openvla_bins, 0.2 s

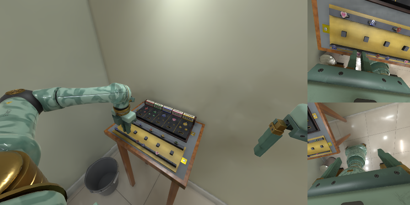R 294 127 209, 0 83 55, 84 30 -45, 110. L -136 139 517, 0 83 55, 84 30 -45, 14. Base. Head 32 34. Camera 436, 0 -83 -55

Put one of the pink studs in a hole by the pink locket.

128 128 128 128 128 128 255 151 119 133 128 128 128 9 128 128 128 128 128
